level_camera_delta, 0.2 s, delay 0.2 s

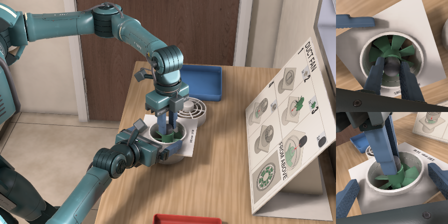R -17 863 1013, 54 28 80, 83 0 -56, 110. L 5 851 1040, 1 100 0, 74 -1 67, 25. Base. Camera 941, 0 61 79, 100 -1 0

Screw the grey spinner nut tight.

R501516498495501503501 L501501501500503500529 B500500500
